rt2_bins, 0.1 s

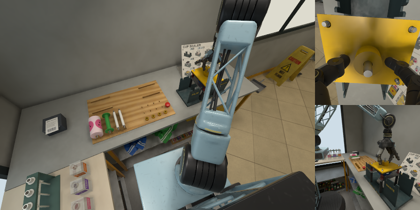R 648 -456 231, 0 0 -100, 100 9 0, 70, tips 0 -47 176, 30 124 158, 0 46 178, -30 122 160. Base. Head -19 53. Camera 10 179 887, 57 -20 -80, -33 -94 0

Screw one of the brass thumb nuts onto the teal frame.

0 128 128 128 128 128 128 137 128 128 128 128 128 128 128 128 128 128 129 127 128 128 128 128 128
